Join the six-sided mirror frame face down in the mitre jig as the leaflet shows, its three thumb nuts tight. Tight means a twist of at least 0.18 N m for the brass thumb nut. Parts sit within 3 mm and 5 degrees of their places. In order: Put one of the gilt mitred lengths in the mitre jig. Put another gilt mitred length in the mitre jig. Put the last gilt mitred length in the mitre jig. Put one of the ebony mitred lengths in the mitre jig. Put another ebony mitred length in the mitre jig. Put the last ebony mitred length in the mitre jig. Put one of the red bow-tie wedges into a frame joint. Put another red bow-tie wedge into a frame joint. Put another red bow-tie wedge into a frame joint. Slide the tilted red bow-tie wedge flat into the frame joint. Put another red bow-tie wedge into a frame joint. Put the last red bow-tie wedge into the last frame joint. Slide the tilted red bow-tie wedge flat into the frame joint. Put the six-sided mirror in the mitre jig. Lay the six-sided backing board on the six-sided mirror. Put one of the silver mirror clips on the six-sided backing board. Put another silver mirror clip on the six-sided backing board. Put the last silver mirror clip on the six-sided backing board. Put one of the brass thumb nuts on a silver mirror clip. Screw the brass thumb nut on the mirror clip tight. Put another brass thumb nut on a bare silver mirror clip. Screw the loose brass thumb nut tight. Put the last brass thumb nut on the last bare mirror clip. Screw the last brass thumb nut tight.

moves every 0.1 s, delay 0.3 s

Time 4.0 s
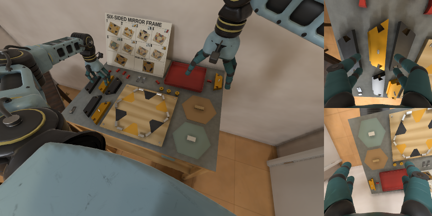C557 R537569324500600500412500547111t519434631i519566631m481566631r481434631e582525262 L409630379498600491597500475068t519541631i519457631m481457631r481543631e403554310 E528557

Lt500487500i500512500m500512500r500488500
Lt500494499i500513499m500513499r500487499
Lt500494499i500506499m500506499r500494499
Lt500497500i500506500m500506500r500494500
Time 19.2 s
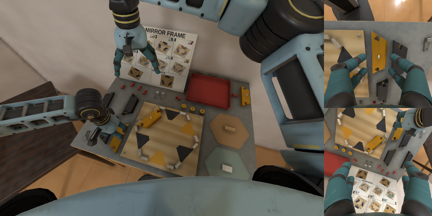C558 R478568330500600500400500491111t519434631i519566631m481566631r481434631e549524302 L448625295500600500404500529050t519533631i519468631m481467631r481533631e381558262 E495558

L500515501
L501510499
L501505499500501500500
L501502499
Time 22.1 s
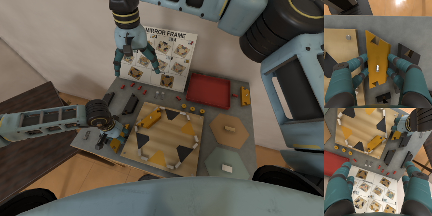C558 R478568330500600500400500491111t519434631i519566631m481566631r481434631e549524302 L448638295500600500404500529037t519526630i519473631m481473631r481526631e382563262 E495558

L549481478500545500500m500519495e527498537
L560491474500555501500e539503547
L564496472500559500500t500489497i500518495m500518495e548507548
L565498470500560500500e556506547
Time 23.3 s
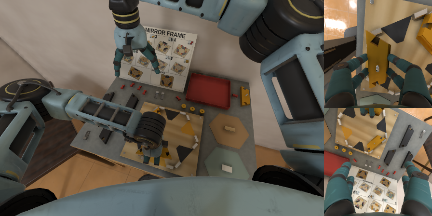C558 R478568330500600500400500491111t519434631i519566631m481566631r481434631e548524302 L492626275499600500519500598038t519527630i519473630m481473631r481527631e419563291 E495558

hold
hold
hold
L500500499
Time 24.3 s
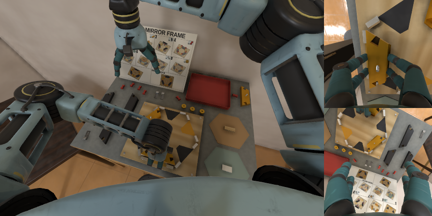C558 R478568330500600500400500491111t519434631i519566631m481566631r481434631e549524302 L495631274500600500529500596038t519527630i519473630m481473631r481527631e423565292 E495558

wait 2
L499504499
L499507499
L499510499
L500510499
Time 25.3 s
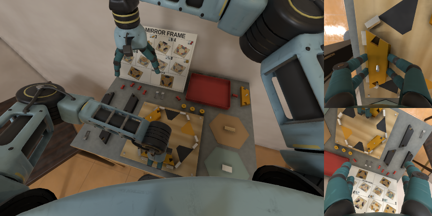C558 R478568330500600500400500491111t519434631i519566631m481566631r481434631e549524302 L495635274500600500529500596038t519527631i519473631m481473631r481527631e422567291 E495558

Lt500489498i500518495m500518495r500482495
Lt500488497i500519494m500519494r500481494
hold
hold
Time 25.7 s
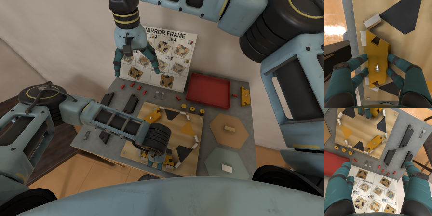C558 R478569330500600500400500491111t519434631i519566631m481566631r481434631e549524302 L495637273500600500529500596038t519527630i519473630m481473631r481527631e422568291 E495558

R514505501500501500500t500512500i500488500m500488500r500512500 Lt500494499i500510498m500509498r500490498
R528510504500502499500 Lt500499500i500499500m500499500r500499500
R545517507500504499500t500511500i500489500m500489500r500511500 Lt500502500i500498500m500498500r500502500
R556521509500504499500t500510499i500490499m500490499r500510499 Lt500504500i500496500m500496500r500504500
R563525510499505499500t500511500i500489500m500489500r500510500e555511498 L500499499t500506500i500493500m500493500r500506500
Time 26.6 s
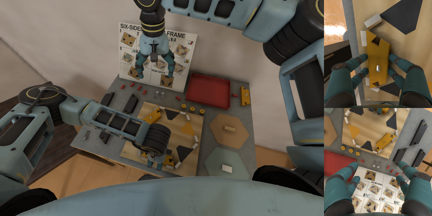C558 R496576333501600500400501496081t519452631i519550631m481550631r481450631e566528303 L495637273500600500529500596046t519532631i519470630m481470630r481531631e422568291 E495558

R566526510499505497500t500505500i500496500m500496500r500504500e543512483 L497472502500502500500i500498500m500498500r500501500
R566525510500505497500i500496500m500496500r500505500e540511481 L485471511500508500500
R565525510500506498500t500506499i500494499m500494499r500506499e536510480 L471476523500515501500
R564526511500506498500t500501500i500499500m500499500r500501500 L457485534500522502500
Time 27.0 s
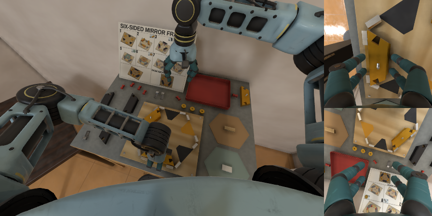C558 R518585337502600499400502502056t519465631i519537631m481537631r481463631e584533300 L495634273500600500529500596054t519536631i519466630m481465630r481535631e422567291 E495558

R564526511500505498500i500499500m500499500r500501500 L449492540500526503500
R564526511500505497500 L446497543500528503500
R564525510500505497500 L446499543500529503500
R565525510500505497500 L445500543500529503500
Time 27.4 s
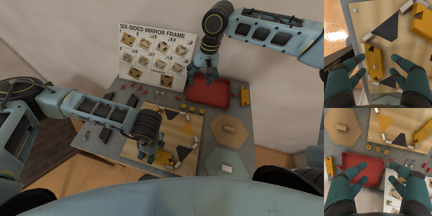C558 R541594341504600499400504508047t519469631i519532631m481532631r481468631e597537292 L487625280499600500542500591055t519536631i519464630m481464630r481536631e412560290 E495558

R565525510500505498500 L445500544500529503500
R565526511500505498500e513509486 L445499544500529503500
R565526511500505498500e509506490 L445499544500529503500
R565525511501505497500 L445500544499529503500
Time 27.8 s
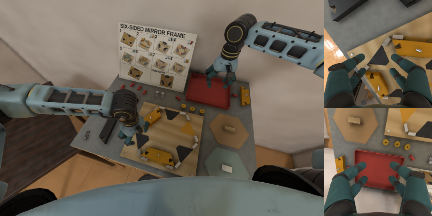C558 R563603345506600498401506514049t519468631i519533631m481533631r481467631e606542285 L469625295497600500570502572055t519536631i519464630m481464630r481536631e397553282 E495558

R565525511501505497500 L446500545499529503500
R565525510501506498500 L448499547499529503500e494492494
R564525511501505498500 L450499549499529503500
R561528510501505498500 L453499552499529503500
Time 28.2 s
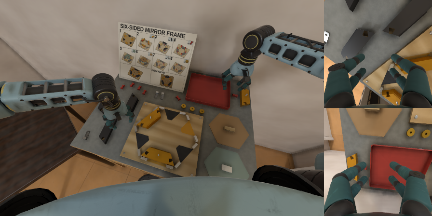C558 R586612349507600497402508520049t519468631i519533631m481533631r481467631e611545280 L450625311494600501590505544055t519536631i519464630m481464630r481536631e388550274 E495558

R555530510501504498500 L456501553499529503500
R539530507501503498500 L460506552499527503500
R522527504501502498500e489510512 L466512546499524503500
R508519501 L477520531500516502500
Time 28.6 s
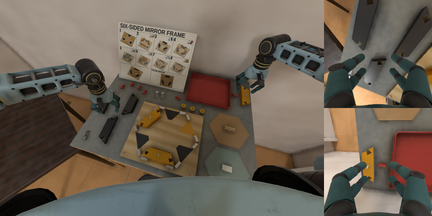C558 R608621353509600496404509526049t519468631i519533631m481533631r481467631e611548280 L433624328492600501599508511055t519536631i519464630m481464630r481536631e387548273 E495558

R502511500 L488525516501509502500
R499505499 L496520504
R499501499 L500511500
hold
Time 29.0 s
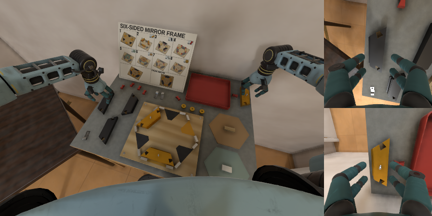C558 R618631354510599496405511529049t519468631i519533631m481533631r481467631e608553283 L421628343490599501598510483055t519536631i519464630m481464630r481536631e392550278 E495558

hold
L500500499
hold
hold
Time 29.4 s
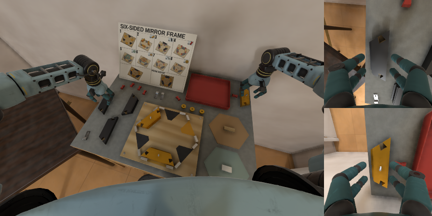C558 R618633354511599496405511529049t519468631i519533631m481533631r481467631e608553283 L420634345489599502597511480055t519536631i519464630m481464630r481536631e394553279 E495558

hold
hold
R499498498
R499498497
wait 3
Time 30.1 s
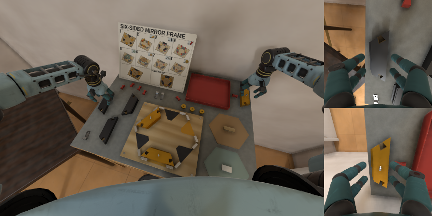C558 R618633354511599497405511529049t519468631i519533631m481533631r481467631e608553283 L420634345489599502597512480055t519536631i519464630m481464630r481536631e394553279 E495558

R498504498
R497510497
R498515497
R499517498
R499514498
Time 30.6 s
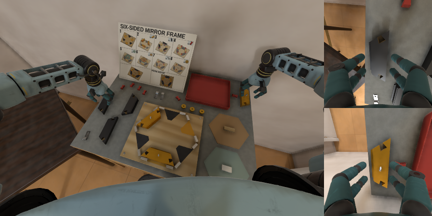C558 R618633354511599497405511529049t519468631i519533631m481533631r481467631e608553283 L420634345489599502597512480055t519536631i519464630m481464630r481536631e394553279 E495558

R499510498t500505500i500495500m500495500r500505500
R499506498
R499503499t500505500i500495500m500495500r500505500
Rt500502500i500498500m500498500r500502500
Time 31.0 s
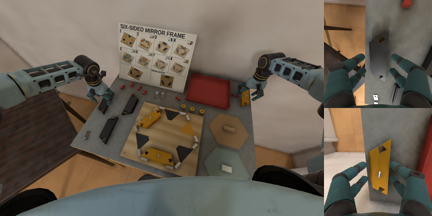C558 R618638354511599496405511529049t519468631i519533631m481533631r481467631e607556284 L420634345489599502597512480055t519536631i519464630m481464630r481536631e394553279 E495558

Rt500507498i500489497m500489497r500511497
Rt500514496i500479494m500479494r500520494
R500500499t500516495i500476492m500476492r500523492
Rt500514496i500479493m500479493r500521493
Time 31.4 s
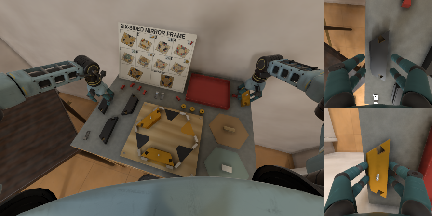C558 R618640354511599497405511529041t519472631i519529631m481529631r481471631e606556284 L420634345489599502597512480055t519536631i519464630m481464630r481536631e394553279 E495558

R500497498t500512497i500480494m500480494r500519494
R499486498i500481494m500481494r500518495
R498473498t500511497i500481495m500481495
R492461495501506500500i500482495m500482495r500517495
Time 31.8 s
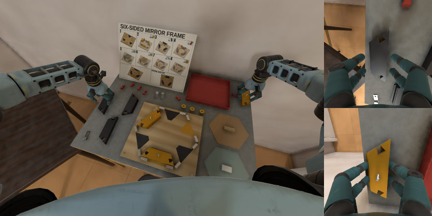C558 R618640354510599497405511529037t519474630i519527631m481527631r481474630e606557284 L420634345489599502597512480055t519536631i519464630m481464630r481536631e394553279 E495558

R483458489502514500500
R467467480503527501500
R453480472503539502500e515489481
R443491467503548503500e512492484
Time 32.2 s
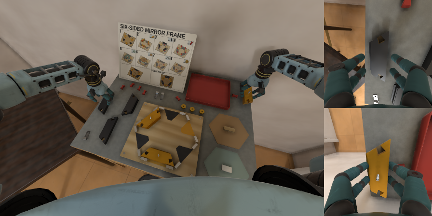C558 R616632353510599497406511532037t519474630i519527631m481527631r481474630e609553282 L420634345489599502597512480055t519536631i519464630m481464630r481536631e394553279 E495558

R438496465503552504500
R436498464502553504500
R436499463501553504500
R437499463501553504500
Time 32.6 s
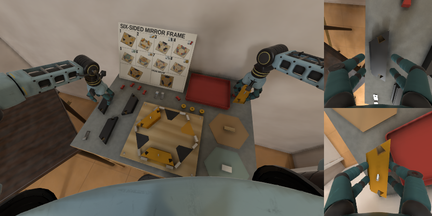C558 R601624345508600498429507570037t519474630i519527631m481527631r481474630e615549275 L420633345489599502597512480055t519536631i519464630m481464630r481536631e394553279 E495558

R437500463500553504500
R436500464500553504500
R436500464499553504500e495501509
R436499464498553504500e493499513
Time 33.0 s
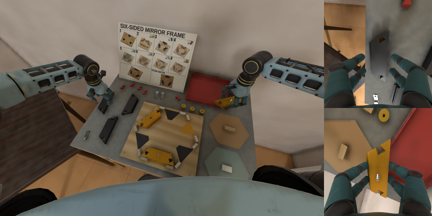C558 R580624333503600498483503599037t519474630i519527631m481527631r481474630e617548271 L420633345489599502597512480055t519536631i519464630m481464630r481536631e394553279 E495558

R437499463498553504500e490501516
R437499463497553504500e487502520
R437500463496553504500e483503524
R438503464496552504500
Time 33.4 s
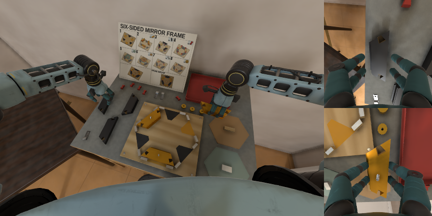C558 R558624321497600498544503590037t519474630i519527631m481527631r481474630e616549273 L420634345489599502597512480055t519536631i519464630m481464630r481536631e394553279 E495558

R442507466496548504500
R457514474496536503500
R474518484497522502500
R488517492
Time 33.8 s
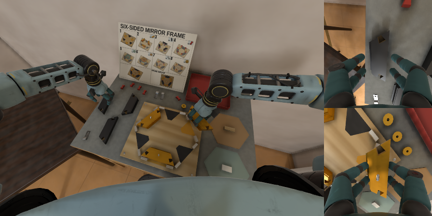C558 R537625310492600498587508548037t519474630i519527631m481527631r481474630e611550281 L420634345489599502597512480055t519536631i519464630m481464630r481536631e394553279 E495558

R495511496500504501500
hold
R500502498
R500501499500500501500
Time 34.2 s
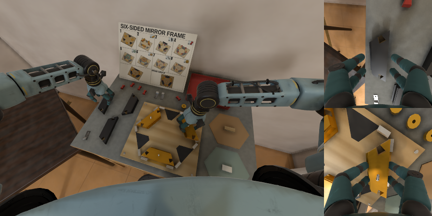C558 R528631304490599497597511524037t519474630i519527631m481527631r481474630e605554286 L420634345489599502597511480055t519536631i519464630m481464630r481536631e394553279 E495558

hold
hold
hold
hold
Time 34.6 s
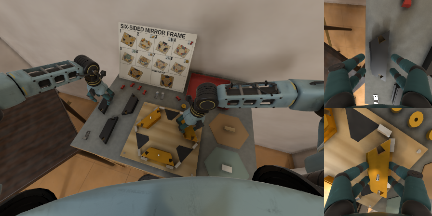C558 R528632304489599497597511523037t519474630i519527631m481527631r481474630e605555287 L420634345489599502597512480055t519536631i519464630m481464630r481536631e394553279 E495558

hold
hold
R501500499
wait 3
R500503500500500498500
R499507500501500497500
R499510500
R499510500
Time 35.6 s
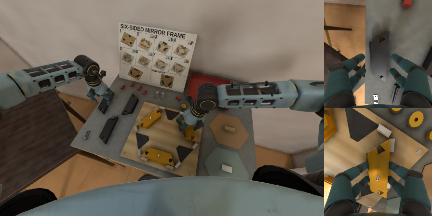C558 R528632304489599497597512523037t519474630i519527631m481527631r481474630e605555286 L420634345489599502597512480055t519536631i519464630m481464630r481536631e394553279 E495558

R501508499
R502507499
R502505499
R502505500
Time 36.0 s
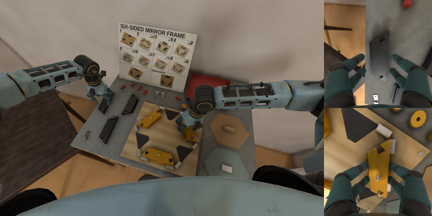C558 R528635305491600498597509523037t519474630i519527631m481527631r481474630e603556288 L420634345489599502597511480055t519536631i519464630m481464630r481536631e394553279 E495558

hold
hold
hold
R501500499
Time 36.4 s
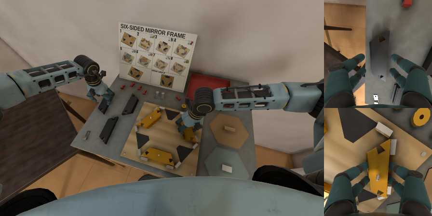C558 R528637305491600498597509523037t519473630i519527631m481527631r481473630e603557288 L420634345489599502597511480055t519536631i519464630m481464630r481536631e394553279 E495558

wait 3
Rt500507499i500488497m500488497r500511498 L500503499
Rt500501500i500498500m500498500r500502500 L500508499
R502500500t500498500i500502500m500502500r500498500 L500512499
Rt500496500i500504500m500504500r500497500 L500513499
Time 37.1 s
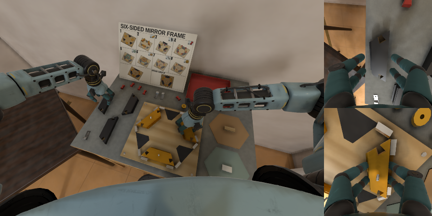C558 R528637305491600498597509523038t519473630i519527631m481527631r481473630e603557288 L420634345489599502597511480055t519536631i519464630m481464630r481536631e394553279 E495558

Rt500494500i500507500m500507500r500494500 L500512499
R501499499t500494500r500494500 L501509499t500494500i500506500m500506500r500494500
R500496499 L500506499t500498500i500504500m500504500r500496500
R500491499t500498500 L500504499t500490499i500515498m500515498r500485498
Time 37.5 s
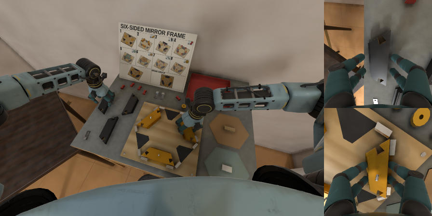C558 R528637305491600498597509523044t519470631i519530631m481530631r481470631e603557288 L420638345489599502597511480055t519536631i519464630m481464630r481536631e395554280 E495558

R501482499r500499500 Lt500495500i500504500m500504500r500495500
R504473501500499500500t500506500i500494500m500494500r500506500 Li500504501m500504501r500495501
R515470508500495499500t500512500i500488500m500488500r500512500 Lt500497500i500505500m500505500r500494499
R528473517500490498500t500512500i500488500m500488500r500512500 Lt500488497i500519495m500520495r500481495
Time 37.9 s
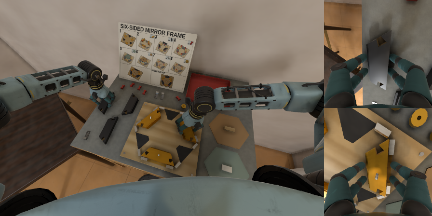C558 R528636305491600498597509523053t519465631i519535631m481535631r481465631e603557287 L420640345489599502597512480042t519529630i519472630m481471630r481528630e395556280 E495558

R541482526500485497500t500511500i500489500m500488500r500512500 Lt500481494i500531488m500531488r500469488
R549491531500482496500t500505499i500492498m500492498r500508498 L500498499t500481494i500530489m500530489
R554497533500481496500t500503500i500496500m500496500r500504500 L500486499t500484495i500526490m500527490r500473490
R556499534500481496500t500506498i500491497m500491497r500509497e512493485 L502473498500499500500t500485496i500524492m500524492r500475491
